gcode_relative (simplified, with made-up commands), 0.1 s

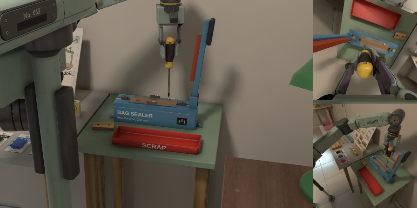R 781 -150 250, 2 -2 -100, -41 91 -3, 30. Base. Camera -449 -498 642, 87 27 -41, 31 -95 3

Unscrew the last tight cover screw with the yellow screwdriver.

G91 G1 X0.0 Y1.1 Z0.2 A-0.1 B-0.3 C-11.5 S0.1
